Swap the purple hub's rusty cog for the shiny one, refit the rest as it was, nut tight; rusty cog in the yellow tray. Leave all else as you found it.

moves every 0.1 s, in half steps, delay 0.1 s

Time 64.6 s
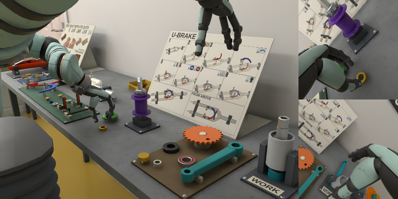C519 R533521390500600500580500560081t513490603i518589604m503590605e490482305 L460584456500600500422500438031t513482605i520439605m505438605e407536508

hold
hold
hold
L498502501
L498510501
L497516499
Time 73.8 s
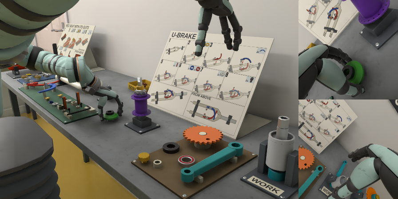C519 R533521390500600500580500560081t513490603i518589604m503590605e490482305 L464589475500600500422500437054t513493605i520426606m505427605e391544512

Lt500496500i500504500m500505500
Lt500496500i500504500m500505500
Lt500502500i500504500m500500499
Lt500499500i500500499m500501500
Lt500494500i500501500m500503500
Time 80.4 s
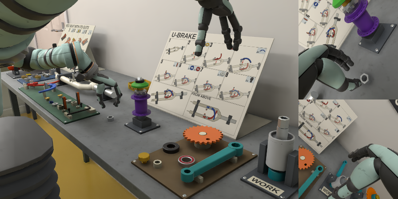C519 R533521390500600500580500560081t513490603i518589604m503590605e490482305 L464581475500600500407500463029t513481605i520439605m505440605e384546513

L499512498
hold
hold
hold
L498504501
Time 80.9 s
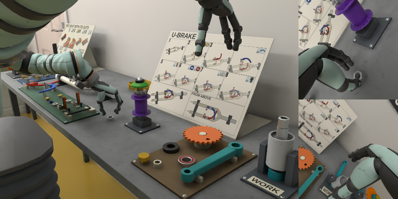C519 R533521390500600500580500560081t513490603i518589604m503590605e490482305 L464585475500600500406500465030t513482605i520439605m505439605e383548512

L498510501
L498516501
L498518501t500497500i500503500m500503500
L497516499i500501500m500501500
L497512499t500493498i500503499m500503499
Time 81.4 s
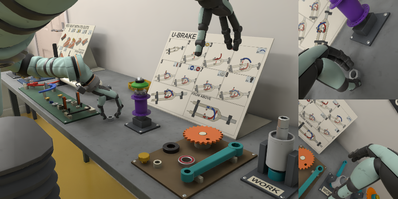C519 R533521390500600500580500560081t513490603i518589604m503590605e490482305 L464590475500600500406500465027t513481605i520440605m505441605e382549512

Lt500499500i500501500m500501500
Lt500496500i500502500m500502500
Lt500496500i500503500m500502500
Lt500495499
Lt500495499i500503500m500503500
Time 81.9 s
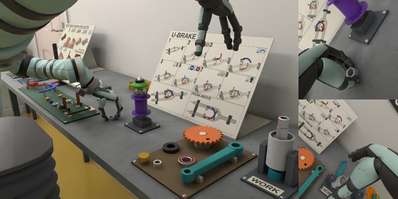C519 R533521390500600500580500560081t513490603i518589604m503590605e490482305 L464591475500600500406500465019t513475604i520443605m505443605e382550511

Li499503500
Lm500504499
L498494501t500495499i499504499
L498484501m500504499
L497478499i500503499
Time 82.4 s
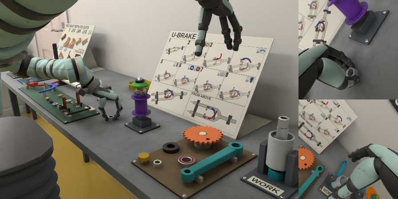C519 R533521390500600500580500560081t513490603i518589604m503590605e490482305 L464590475500600500406500465017t513474604i520445605m505445605e382550511

L496480500
L498472501
L497456499
L497436499
L500416500
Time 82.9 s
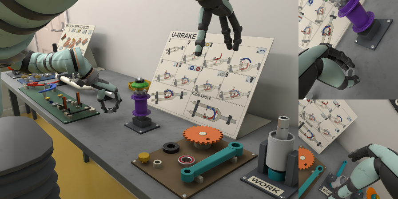C519 R533521390500600500580500560081t513490603i518589604m503590605e490482305 L464582475500600500406500465017t513475604i520446605m505445605e383547513

L505404497
L511398492
L527402483
L546412475498502501500
L562428467
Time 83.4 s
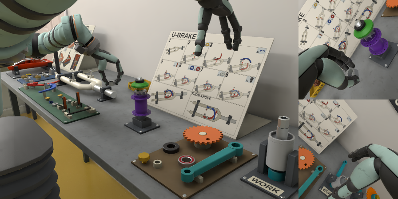C519 R532521390500600500580500560081t513490603i518589604m503590605e490482305 L469557473500600500406500465017t513475604i520446605m505445605e394533516

L574450460
L576470459
L567484464
L550492471
L531498481
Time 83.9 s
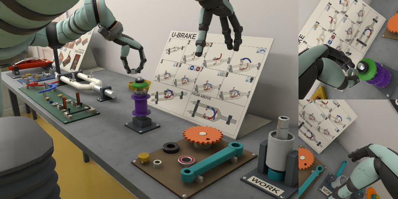C519 R533521390500600500580500560081t513490603i518589604m503590605e490482305 L488547462499600500406499465017t513475604i520446605m505445605e415523507

L514500492
L504498498
L498498501501500497500
hold
hold
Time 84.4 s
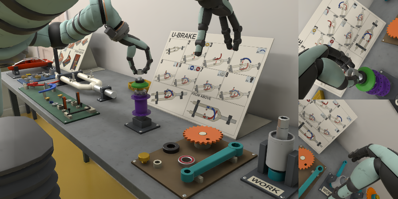C519 R533521390500600500580500560081t513490603i518589604m503590605e490482305 L492547460500600500406500465017t513475604i520446605m505445605e419523504

L495504498
L495510498
L495512498
L496512500500502500500
L498506501500510500500
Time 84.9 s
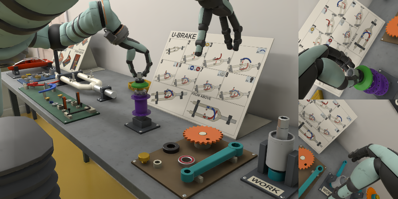C519 R533521390500600500580500560081t513490603i518589604m503590605e490482305 L491550460500600500406500466017t513475604i520446605m505445605e418525504

L498498501500520500500
L496498502500540500500
L496498502500560500500
L498498501499578498500
L498498501497588499500e481528503
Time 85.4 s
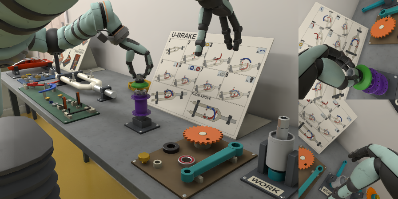C519 R533521390500600500580500560081t513490603i518589604m503590605e490482305 L491551460500600501400500502016t513475604i520446605m505445605e414529506

L498498501500592500500
L498498501500592500500t499493498i500501500
L497498499499582498500e518506483
L499498498499570498500t499495499m500502499
L499498498498552501500t500498500m500501500
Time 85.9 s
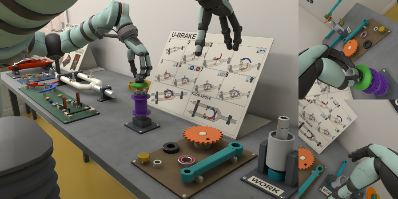C519 R533521390500600500580500560081t513490603i518589604m503590605e490482305 L491551460501600500433500574016t514475604i520446605m505446605e413533505

L499498498500532500500t500501500i500499500m500499500
L497496499500514500500t500501500i500498500m500498500
Lt499502500i500497500m500497500
Lt499502500i500497500m500497500
Lt499504500i500496500m500496500
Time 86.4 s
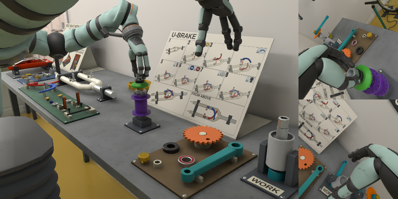C519 R533521390500600500580500560081t513490603i518589604m503590605e490482305 L491551460500600500449500586021t514478605i520444605m505444605e416532503

Lt499504499m500496500
Li500497500
L498496496t499502500
L497496481500494500500
L494496469500488500500
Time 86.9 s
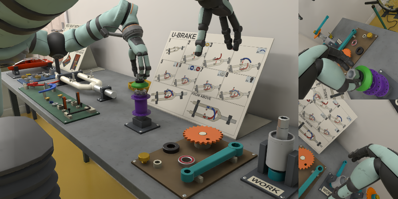C519 R533521390500600500580500560081t513490603i518589604m503590605e490482305 L491550459500600500449500586030t513482604i520440605m505439605e417531503

L500496488500488500500
L512498514500486500500
L523498522500486500500t499496499
L527498520500486500500t497495499
L506498533500486500500t497494499
